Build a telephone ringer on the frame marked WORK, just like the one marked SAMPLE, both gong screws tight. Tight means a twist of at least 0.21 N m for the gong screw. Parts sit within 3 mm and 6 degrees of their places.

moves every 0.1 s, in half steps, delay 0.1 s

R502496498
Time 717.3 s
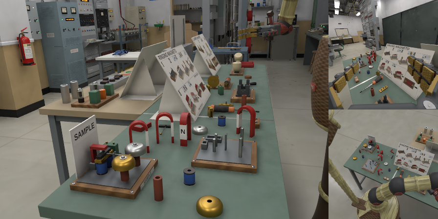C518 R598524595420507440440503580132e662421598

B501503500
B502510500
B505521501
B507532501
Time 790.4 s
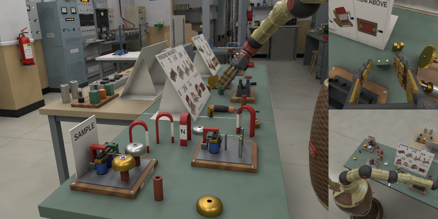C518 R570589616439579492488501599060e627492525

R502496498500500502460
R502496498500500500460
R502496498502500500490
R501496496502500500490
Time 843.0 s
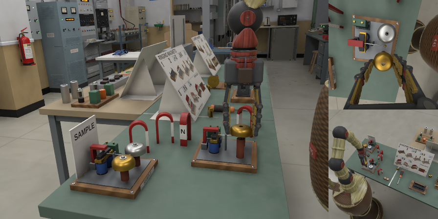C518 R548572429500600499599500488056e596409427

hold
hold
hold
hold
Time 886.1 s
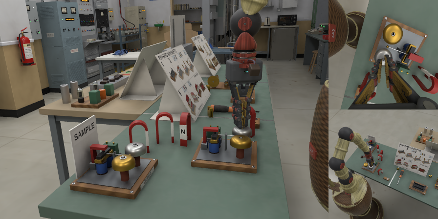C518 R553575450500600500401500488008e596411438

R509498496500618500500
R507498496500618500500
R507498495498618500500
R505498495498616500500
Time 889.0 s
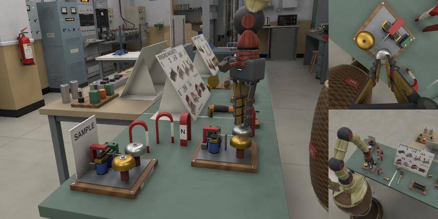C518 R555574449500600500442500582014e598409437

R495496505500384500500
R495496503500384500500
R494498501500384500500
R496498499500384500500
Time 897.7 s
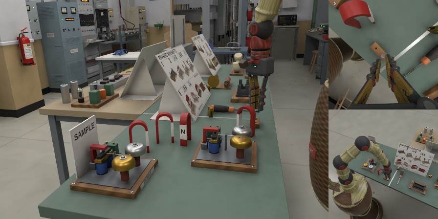C518 R582582506501600500445501584015e608417471

R502532498
R502530500
R502524498
R502518498
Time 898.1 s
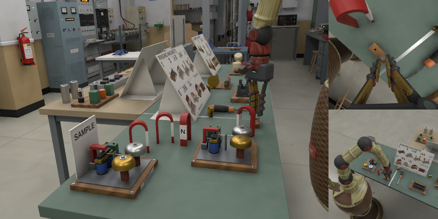C518 R582588506501600499446501584015e605421475

hold
hold
hold
hold
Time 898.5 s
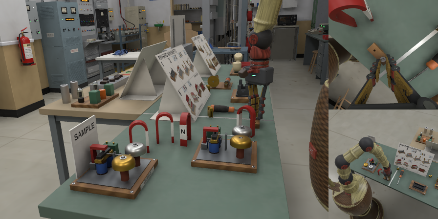C518 R582590506501600500445501584014e604423476

R502500498500500502493
R502500498502500502493
R504500497502500500493
hold
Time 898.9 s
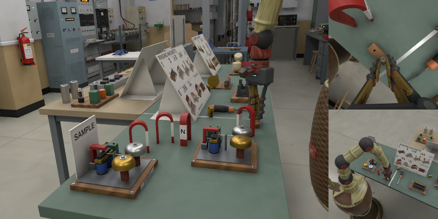C518 R582590506500600500446500584015e604423476

hold
hold
R502498498
hold
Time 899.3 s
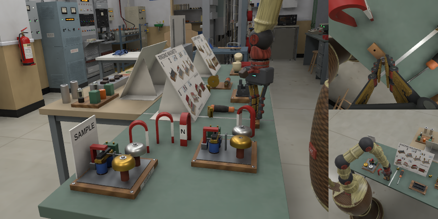C518 R583590506500600500445500584008e604423476

hold
hold
hold
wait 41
R502486498
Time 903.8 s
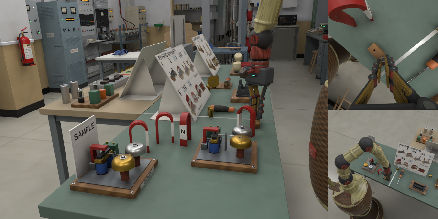C518 R583590506501600500445500584008e604423476

R502474498500498500500
R502464500500484500500
R502458498500466500500
R502450498500444500500
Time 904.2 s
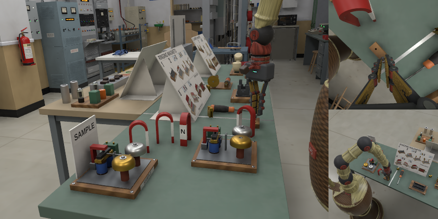C518 R583586506501600500440500580008e606420474

R500440498500424500500
R499434496498410500500
R496428493498402500500
R494432481500400500500
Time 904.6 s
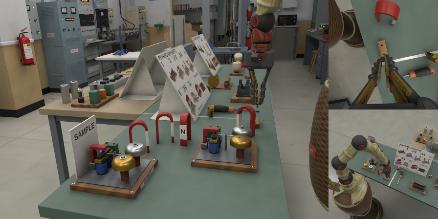C518 R582574505500600500407500538008e610413467

R489438467500400500500
R484450452500400498500
R477460445500398498500
R475474438498398500500
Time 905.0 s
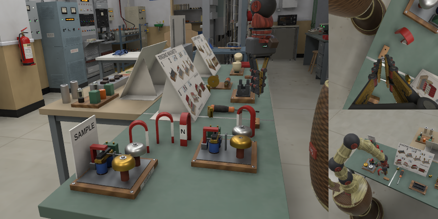C518 R580563499500600501405500470008e615406457

R475484434498398500500
R474494432498400500500
R472496432498400500500
R474498432498398500500
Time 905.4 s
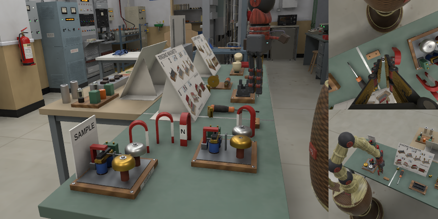C518 R575560488500600501440501420008e616403448

R474498432498398500500
R474498432498398500500
R472498432498400500500
R473498434498400502500
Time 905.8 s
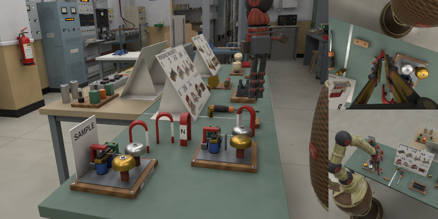C518 R568560473501600500515500401008e615402443

R475500434498398502500
R475500434498398502500
R472498432498398500500
R472498432498400500500
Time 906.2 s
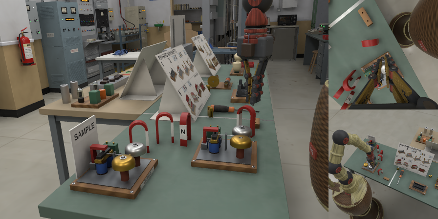C518 R563560459500600501575500434008e613402438

R473498434498400500500
R475498434498398502500
R473498434498398502500
R473502434498398502500
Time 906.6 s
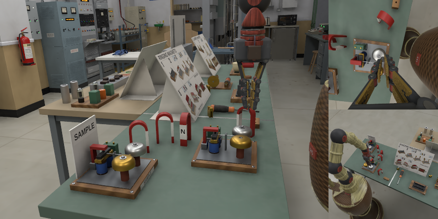C518 R557560446500600501600500498008e611402433

R473504436498400500500
R473510436498400500500
R476518442498402500500
R484530458496412501500
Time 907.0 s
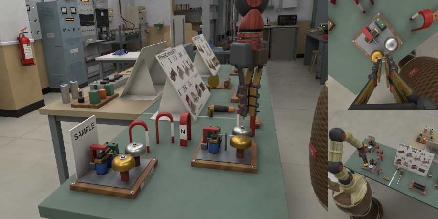C518 R552562433500600501578499563008e607403428

R492536479496426503500
R499536496498448502500
R502526502498468502500
R502512502498484500500
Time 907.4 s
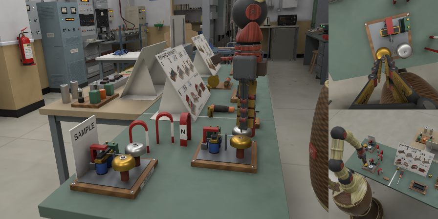C518 R550569429500600500542500591008e600407427

hold
hold
R502498502500500502500
hold
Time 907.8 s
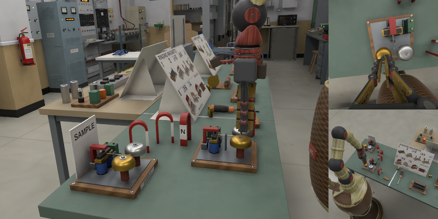C518 R550570429500600499537501593008e598408427

hold
hold
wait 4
R503500504500492500500
R503504504500484498500
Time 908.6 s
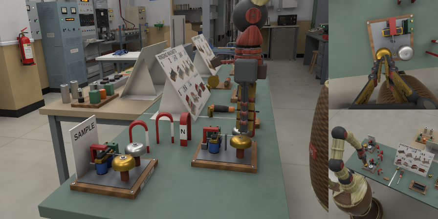C518 R550570429499600499537501593008e598408427

R503504504500484498500
R503504504500488500500
R503502504
R504502501
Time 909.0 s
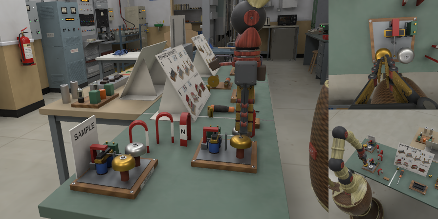C518 R550572429500600499528501596008e597409427

R502502502
R502504502
R500504502
R502506502
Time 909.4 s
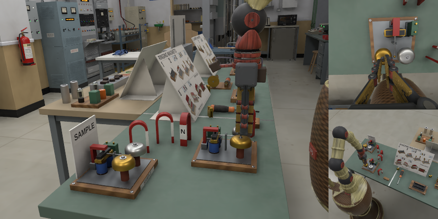C518 R550573429500600499528501596008e596409427

R502506502
R502506502
hold
hold
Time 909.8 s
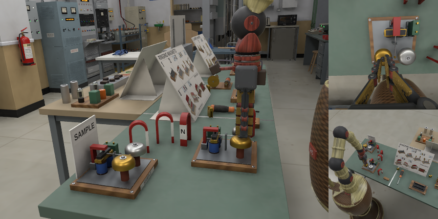C518 R550574429500600499528501596008e595410427

hold
R502498500500528500500
R500498498500558500500
R499498496500588500500
R497498496500606500500
